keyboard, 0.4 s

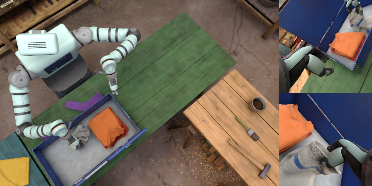R -352 1346 125, -5 100 6, 65 8 -75, 6, tips 11 25 104, 18 43 106, 8 44 106. L -132 1249 423, 0 100 0, -32 0 95, 28, tips 13 -19 104, 18 -60 106, 4 -60 106. Base. Camera 1470, 2 95 31, 100 -2 0

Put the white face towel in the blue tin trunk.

R> d12 f11 s16 i1 j1 x6
